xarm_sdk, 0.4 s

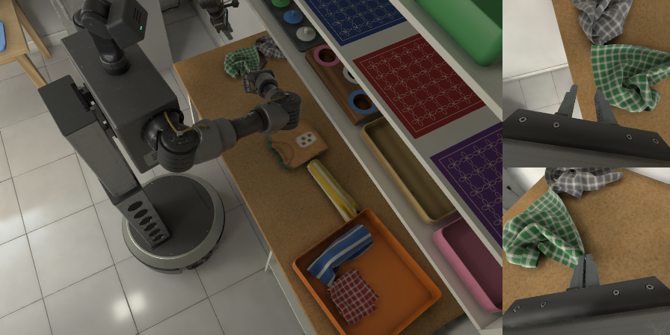R 589 69 871, 47 42 -77, 67 -75 0, 2. L 617 332 925, 33 -18 -93, -57 -82 -5, 33. Base. Camera -63 -752 2175, 27 35 -90, 82 -57 2
right.set_servo_cartesian([588.8, 69.0, 871.2, -179.9, -39.4, 41.7])
right.set_gripper_position(15)
left.set_servo_cartesian([617.1, 331.6, 924.8, -177.2, -21.9, -35.5])
left.set_gripper_position(253)
base.move(0.0, 0.0, 0.0)

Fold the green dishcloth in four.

right.set_servo_cartesian([555.1, 66.7, 872.5, -180.2, -38.3, 40.2])
right.set_gripper_position(0)
left.set_servo_cartesian([614.2, 323.3, 925.6, -177.5, -22.5, -37.7])
